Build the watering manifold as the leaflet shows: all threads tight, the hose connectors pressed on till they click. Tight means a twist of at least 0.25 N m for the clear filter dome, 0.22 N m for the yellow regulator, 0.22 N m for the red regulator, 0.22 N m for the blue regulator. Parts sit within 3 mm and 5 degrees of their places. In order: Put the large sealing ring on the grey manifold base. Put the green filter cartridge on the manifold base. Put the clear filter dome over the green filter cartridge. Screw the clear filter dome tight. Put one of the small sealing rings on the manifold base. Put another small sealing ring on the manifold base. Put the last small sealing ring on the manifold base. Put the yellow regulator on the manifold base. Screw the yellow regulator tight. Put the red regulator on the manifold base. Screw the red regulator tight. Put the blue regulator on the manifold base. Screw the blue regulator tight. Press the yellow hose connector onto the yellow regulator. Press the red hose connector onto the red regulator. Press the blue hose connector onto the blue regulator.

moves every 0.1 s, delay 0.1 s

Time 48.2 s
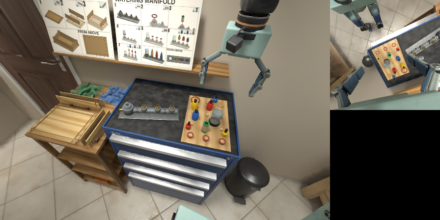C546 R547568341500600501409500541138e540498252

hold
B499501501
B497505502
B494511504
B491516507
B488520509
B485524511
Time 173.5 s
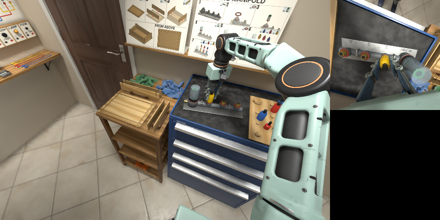C546 R562625397500600500400500504032e573544310

R500500499500554499500
R500500499500555499500
R501500499500555499500e492495500
R501500499500555499500
R501500499500554500500
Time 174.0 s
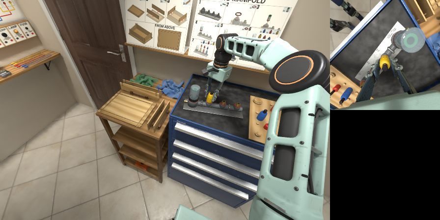C546 R562625397500600501453499588032e568540310

R501500499500555500500
R501500499500556499500
R501500499500555499500e491496501
R501500499500555500500
R501500499500555500500
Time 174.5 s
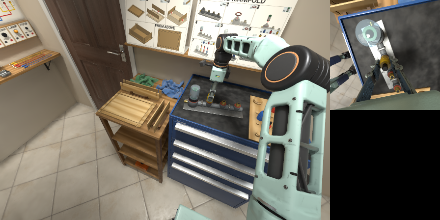C546 R562625397500600501552499585032e563537310

R501500499500555499500
R501500499499555499500
R501500499499547499500e493499501
R501500499500526499500
hold
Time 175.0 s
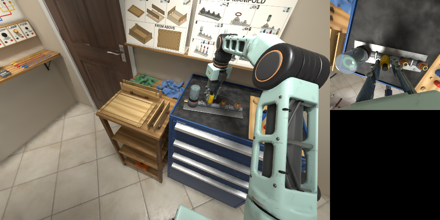C546 R562625397500600501598500517032e558536311

hold
R501500499499499500515
R501500499499499500509
R501500499
hold
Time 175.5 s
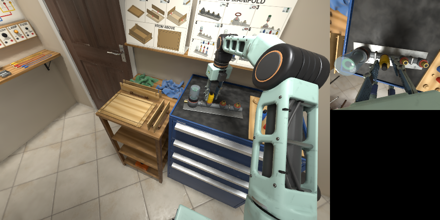C546 R562625397500600500599500517041e558536311

R500500500500499499500
R500500500500481500500
R499500500500459500500
R500500500500448500500
R500500500500446500500
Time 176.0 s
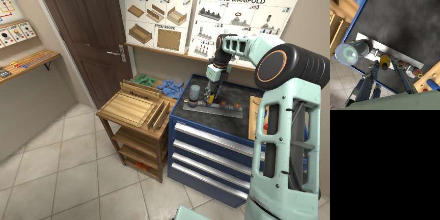C546 R562625397501600500577499563041e561537311

R500500500500445500500
R500500500500445500500e514506500
R500500500499445501500
R501500500499445501500
R500500501500445500500
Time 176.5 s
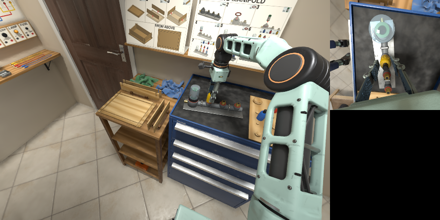C546 R562625397500600500484500599041e567539310

R499500500500446500500
R499500500499445500500
R500500500499445500500e510508501
R500500500500445500500
R500500500500445500500
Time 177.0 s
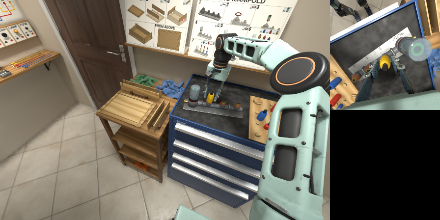C546 R562625397501600500407501536041e571542310

R500500500500444500500
R500500500499445500500e509509501
R500500500499445500500
R500500501500445500500
R500500501500446500500
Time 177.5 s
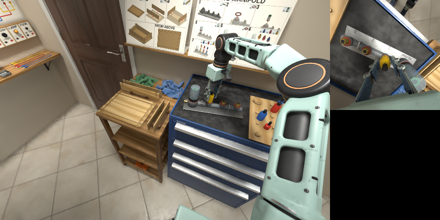C546 R562625397501600501422501437041e576546310

R500500500499445500500e507509501
R500500500499445500500
R500501500500446500500
R499500500500446500500e507508500
R500500500500445500500
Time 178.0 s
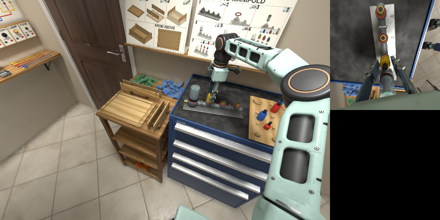C546 R562625397501600500515500401041e579550311

R501500501500445500500
R500500500500444500500
R499500499499445500500e505509502
R500500500500446499500
R501500501500465500500
